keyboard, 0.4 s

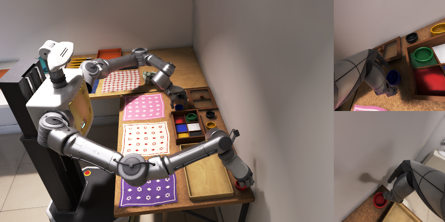R 290 933 694, 30 94 16, 46 0 -89, 17, tips 15 27 134, 17 73 135, 7 47 81, -11 43 71. L 37 981 1277, 0 100 0, -86 0 -51, 43, tips 12 -10 134, 16 -92 136, 6 -47 80, -11 -44 71. Base. Camera 1805, -2 63 78, 100 4 0

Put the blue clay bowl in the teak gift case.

L> f10 s1
